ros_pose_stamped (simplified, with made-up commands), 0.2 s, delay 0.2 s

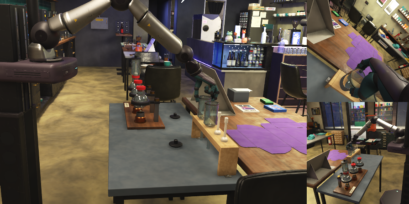R 751 113 212, 1 0 -100, 97 26 1, 54, tips 15 12 125, 24 81 125, 6 81 125, -10 40 60, -21 40 54. Base. Camera 597 -1229 544, -6 96 -26, 100 7 3
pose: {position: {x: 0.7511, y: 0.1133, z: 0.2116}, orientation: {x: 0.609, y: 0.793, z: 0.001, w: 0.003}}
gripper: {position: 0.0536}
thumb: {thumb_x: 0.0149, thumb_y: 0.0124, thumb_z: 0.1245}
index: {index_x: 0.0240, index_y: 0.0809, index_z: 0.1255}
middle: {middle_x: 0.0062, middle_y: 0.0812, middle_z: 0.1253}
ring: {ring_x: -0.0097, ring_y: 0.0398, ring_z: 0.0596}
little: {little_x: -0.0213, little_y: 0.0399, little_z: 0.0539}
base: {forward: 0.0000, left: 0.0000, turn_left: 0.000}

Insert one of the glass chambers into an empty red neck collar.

pose: {position: {x: 0.7513, y: 0.1137, z: 0.2327}, orientation: {x: 0.609, y: 0.793, z: 0.001, w: 0.003}}
gripper: {position: 0.0393}
thumb: {thumb_x: 0.0159, thumb_y: 0.0189, thumb_z: 0.1237}
index: {index_x: 0.0229, index_y: 0.0769, index_z: 0.1245}
middle: {middle_x: 0.0062, middle_y: 0.0784, middle_z: 0.1244}
ring: {ring_x: -0.0097, ring_y: 0.0418, ring_z: 0.0583}
little: {little_x: -0.0214, little_y: 0.0402, little_z: 0.0540}
base: {forward: 0.0001, left: 0.0000, turn_left: 0.000}
